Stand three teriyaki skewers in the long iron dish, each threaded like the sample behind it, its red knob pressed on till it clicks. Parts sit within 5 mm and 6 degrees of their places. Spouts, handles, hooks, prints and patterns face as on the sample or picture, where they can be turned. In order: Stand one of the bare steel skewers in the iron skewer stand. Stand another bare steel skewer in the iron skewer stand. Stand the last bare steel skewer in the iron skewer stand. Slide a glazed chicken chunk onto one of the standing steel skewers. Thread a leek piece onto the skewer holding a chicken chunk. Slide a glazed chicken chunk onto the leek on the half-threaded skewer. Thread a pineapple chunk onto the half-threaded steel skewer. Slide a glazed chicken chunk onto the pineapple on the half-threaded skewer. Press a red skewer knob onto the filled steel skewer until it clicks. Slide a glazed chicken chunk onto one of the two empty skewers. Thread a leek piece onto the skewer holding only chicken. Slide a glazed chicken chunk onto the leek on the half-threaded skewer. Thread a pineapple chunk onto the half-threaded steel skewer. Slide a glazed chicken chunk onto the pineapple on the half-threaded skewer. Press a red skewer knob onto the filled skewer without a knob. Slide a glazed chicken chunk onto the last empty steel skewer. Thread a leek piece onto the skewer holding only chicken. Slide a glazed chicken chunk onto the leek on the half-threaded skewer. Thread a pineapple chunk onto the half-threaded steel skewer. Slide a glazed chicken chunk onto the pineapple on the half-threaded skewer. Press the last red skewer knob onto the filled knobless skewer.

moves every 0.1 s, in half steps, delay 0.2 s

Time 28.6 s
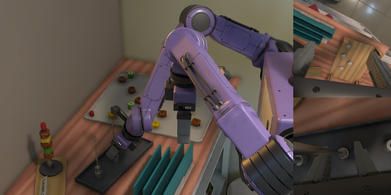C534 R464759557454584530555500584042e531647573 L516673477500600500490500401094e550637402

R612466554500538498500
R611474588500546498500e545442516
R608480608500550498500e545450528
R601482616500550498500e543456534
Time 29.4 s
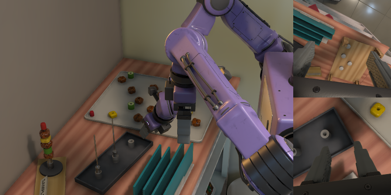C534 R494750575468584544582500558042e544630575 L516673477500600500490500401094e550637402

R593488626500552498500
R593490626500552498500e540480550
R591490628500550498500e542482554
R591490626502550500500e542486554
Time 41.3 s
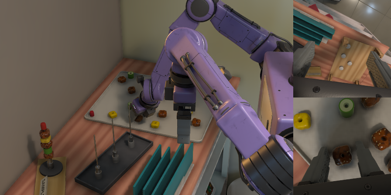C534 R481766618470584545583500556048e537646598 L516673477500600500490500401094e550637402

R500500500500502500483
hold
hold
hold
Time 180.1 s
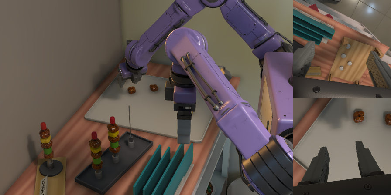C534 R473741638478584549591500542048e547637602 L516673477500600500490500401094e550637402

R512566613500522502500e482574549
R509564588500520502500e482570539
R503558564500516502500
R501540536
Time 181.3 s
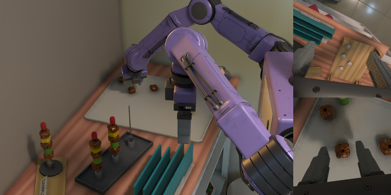C534 R475758664487584553597500524048e540656613 L516673477500600500490500401094e550637402

R495546514
R498532510
R498518504500500500500
hold
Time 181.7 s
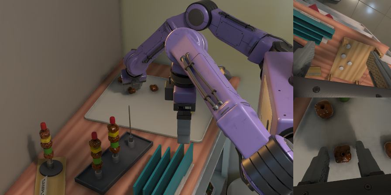C534 R474766666487584553597500524048e538662613 L516673477500600500490500401094e550637402

hold
hold
hold
R502500500500500500482
hold
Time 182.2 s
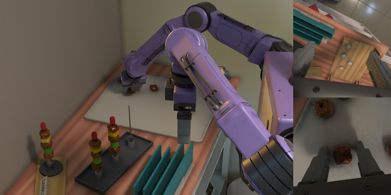C534 R474766666487584553597500524048e538663613 L516673477500600500490500401094e550637402

hold
R500498500
R500496500
R500480500500500500496
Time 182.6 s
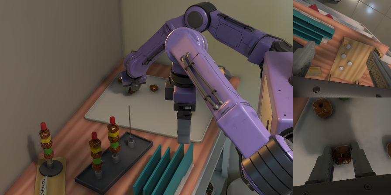C534 R474767666487584553597500524034e538663613 L516673477500600500490500401094e550637402

R500460494500498500500
R499436472500494500500
R500418444500490500500
R501412412500486500500
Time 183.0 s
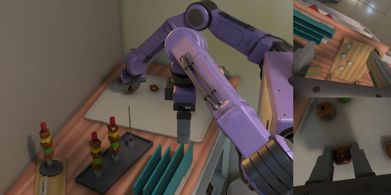C534 R474763666487584553597500524034e538661613 L516673477500600500490500401094e550637402

R502412390500482498500e528406457
R503418374500482498500e530410449
R503422368500482498500e530416447
R505428364500482498500e530424443
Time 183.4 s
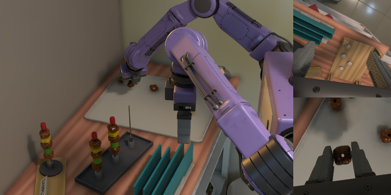C534 R474750653482584551595500532034e542648609 L516673477500600500490500401094e550637402

R503430362500480500500e530430441
R505432362500480500500e532436441
R504432360500480500500e532442443
R504434360500482498500e532448445
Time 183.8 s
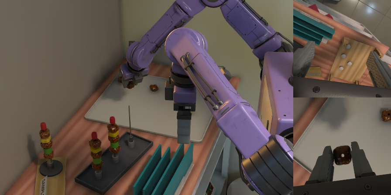C534 R474738631477584550591500542034e546635600 L516673477500600500490500401094e550637402

R504434358500482498500e532454447
R504436356500482498500e532460447
R504440356500480500500
R504448358500480500500
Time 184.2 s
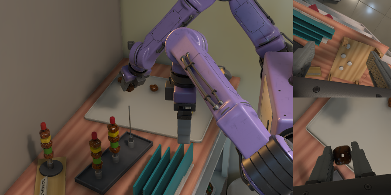C534 R475728610472584547586500551034e552626591 L516673477500600500490500401094e550637402

R503458364498482500500
R503474382498486500500
R502490406498488500500
R500500442
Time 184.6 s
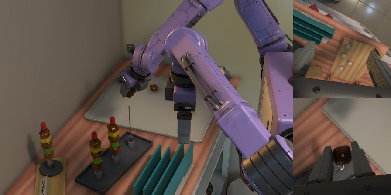C534 R475719588467584544581500559034e556621582 L516673477500600500490500401094e550637402

R501502470
hold
hold
R500500500
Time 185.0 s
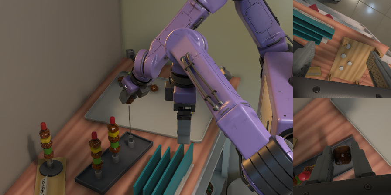C534 R476719578466584543578500563034e556620577 L516673477500600500490500401094e550637402

hold
R500502500
R500508500
R500518500
R500526500
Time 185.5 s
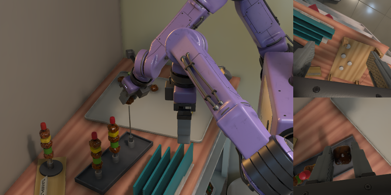C534 R476719578466584542578500563034e556621577 L516673477500600500490500401094e550637402

R500534500
R500552500e470518489
R500572500e461528482
R500598500
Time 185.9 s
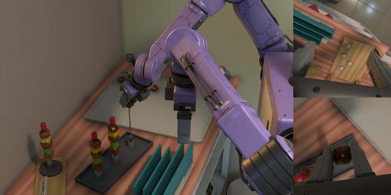C534 R475724578466584543578500563034e554622575 L516673477500600500490500401094e550637402

R500618502
R500626502
R500626500
R500608500
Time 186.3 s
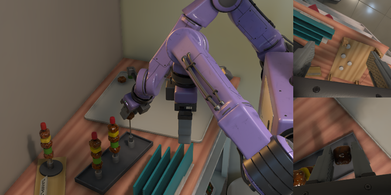C534 R475737578466584543578500562034e548626572 L517673477500600500490500401094e550637402

R500586500
R502558500
hold
hold
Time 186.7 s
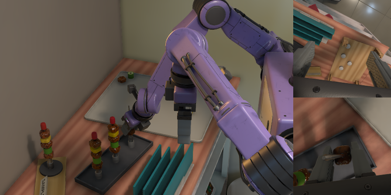C534 R475753578466584543578500562034e539635565 L516673477500600500490500401094e550637402

hold
R500506500500500498500
hold
hold
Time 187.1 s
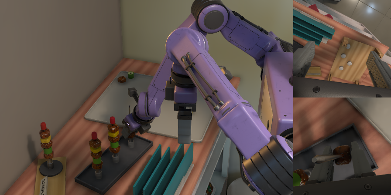C534 R476755578465583543578500563034e538637563 L517673477500600500490500401094e550637402

hold
R500506500500500500519
hold
hold
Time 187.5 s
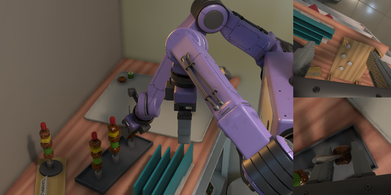C534 R475755578466584543578500562034e538638563 L517673477500600500490500401094e550637402

hold
R500496500
R502480500
R502460498
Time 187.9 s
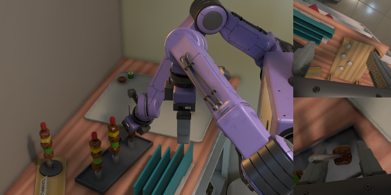C534 R475755578466584543578500562053e537638563 L516673477500600500490500401094e550637402

R504430496500504500500e533456533
R506404494498510500500
R510378496500516500500
R512366500500522498500
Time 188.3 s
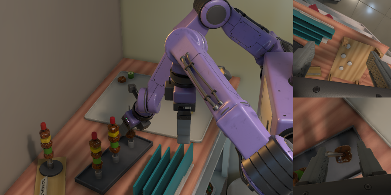C534 R476747578466584543579500561053e542632566 L516673477500600500490500401094e550637402

R511362518500526498500
R508372544500528498500
R505402582500526500500
R503438614500526500500
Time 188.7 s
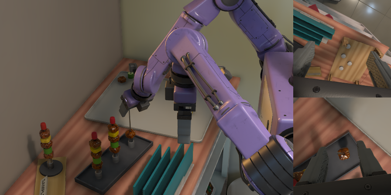C534 R477726580472584547586500551053e552623573 L516673477500600500490500401094e550637402

R503476636500524500500e511500567
R498502644500522500500
R498522646500518500500
R498534644500516500500
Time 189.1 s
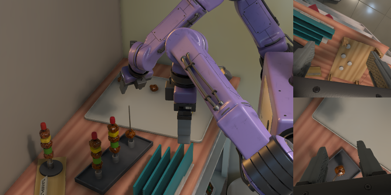C534 R478718596478584550592500540053e555621579 L516673477500600500490500401094e550637402

R496540642502512500500
R496544642502510500500
R496548640e481544569
R496552640
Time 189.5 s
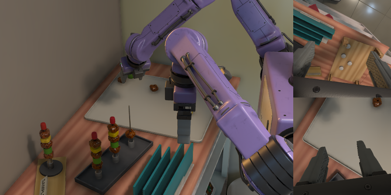C534 R477724621483584552595500532053e552626592 L516673477500600500490500401094e550637402

R494554640
R495554638500498500500
R495554638500494500500
R495554638500492500500
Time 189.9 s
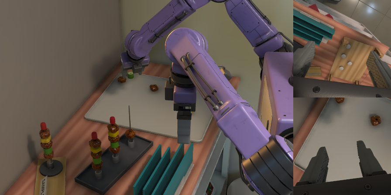C534 R476732643484584552595500530053e550634604 L516673477500600500490500401094e550637402

R493556636502490502500
R493556638502488502500e505580576
R493558636502484502500
R493558636500484502500
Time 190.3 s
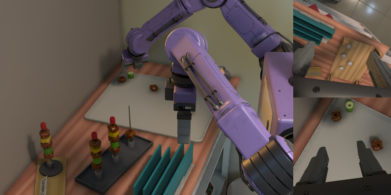C534 R475741664482584551594499535053e549645615 L516673477500600500490500401094e550637402

R491560630500482502500
R491560622500482502500
R492558598502484502500
R491552572502488502500
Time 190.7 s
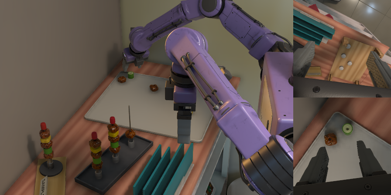C534 R474750682478584549591500542053e550657624 L516673477500600500490500401094e550637402

R492536542502492502500
hold
R496506506
hold
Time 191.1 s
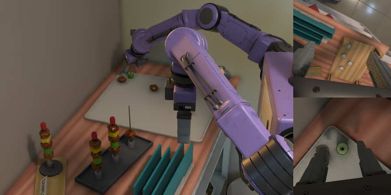C534 R473757694475584548588500548053e550671628 L516673477500600500490500401094e550637402

hold
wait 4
R498498496
hold
hold
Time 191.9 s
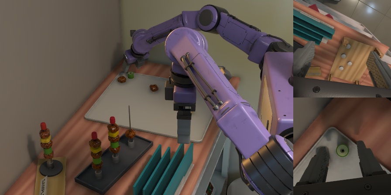C534 R473758694474584548588500548053e550672628 L516673477500600500490500401094e550637402

R500500500
hold
hold
R498520506500500500482
R494538512
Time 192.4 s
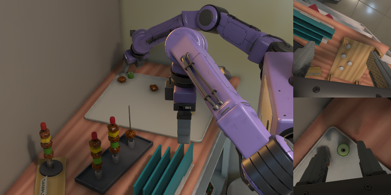C534 R472758694474584548588500548053e550672628 L516673477500600500490500401094e550637402

R491550514
R493548514
R496534510
R500518506
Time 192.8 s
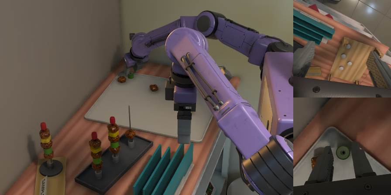C534 R471763696474584548588500548035e548677628 L516673477500600500490500401094e550637402

hold
hold
hold
hold
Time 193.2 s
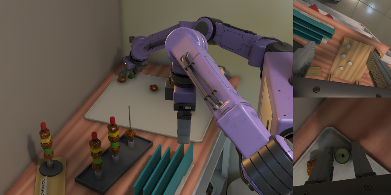C534 R471766697474584548588500548035e547682627 L516673477500600500490500401094e550637402

hold
hold
R500500500500500500487
hold
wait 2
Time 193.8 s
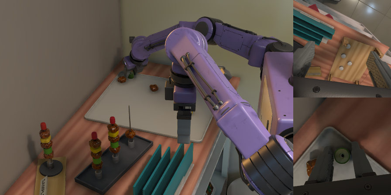C534 R471766697474584548588500548035e547682627 L516673477500600500490500401094e550637402

R500490498
R500472498500500500496
R499450486500498500500
R499428464
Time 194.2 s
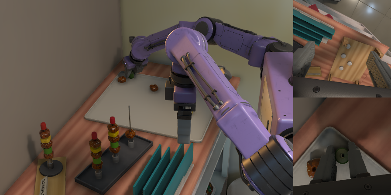C534 R471765696474584548588500548024e547681627 L516673477500600500490500401094e550637402

R501418434500496500500
R504416406500496500500e528380493
R507420386500494498500
R507426374
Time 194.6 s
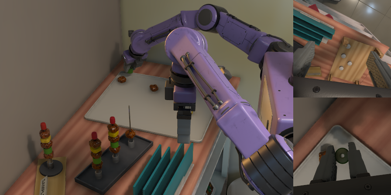C534 R471756690473584547587500550024e549671628 L516673477500600500490500401094e550637402

R509430370500494498500
R509434368
R509436368500496498500
R507438366500496498500e516418445
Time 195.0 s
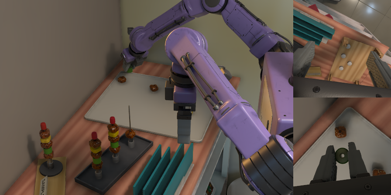C534 R471744671471584547585500552024e552653623 L516673477500600500490500401094e550637402

R507438364498494498500
R505440362498494500500
R505442362498494500500
R505446362500494500500
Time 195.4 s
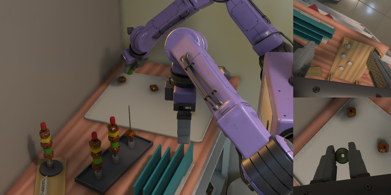C534 R473734650470584546584500555024e555639615 L516673477500600500490500401094e550637402

R506448360500494498500
R506452358500494498500e511454436
R506456358500494498500e509462436
R506462356e507466434
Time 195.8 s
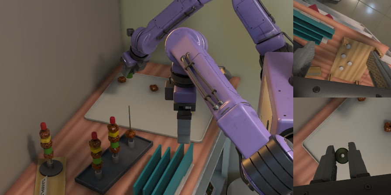C534 R474725629468584545582500557024e557629604 L516673477500600500490500401094e550637402

R506470354500494500500e501472430
R504480352500494500500
R506490352498494500500
R506498358498494498500
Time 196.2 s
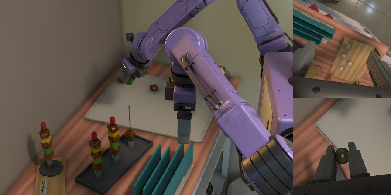C534 R474719607467584544580500560024e558623594 L516673477500600500490500401094e550637402

R505502374
R504504398500496498500
R503504430
R504502460
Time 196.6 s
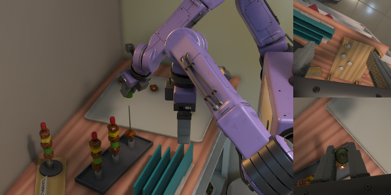C534 R475718583467584543578499562024e556620580 L516673477500600500490500401094e550637402

hold
hold
R500500500
hold
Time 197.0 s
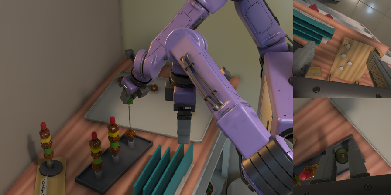C534 R476719578467584543578499562024e556620577 L516673477500600500490500401094e550637402

hold
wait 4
R502508502
R502516502
R502524502
